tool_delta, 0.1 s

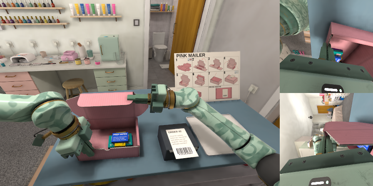R -34 260 350, -100 -2 2, -1 98 22, 2. L -172 405 232, 26 96 2, -7 0 100, 2. Base. Head 0 35. Camera 1312, 0 56 83, 100 0 0

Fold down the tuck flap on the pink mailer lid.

R501513502503501460499 L499500500500499501498 B500500500
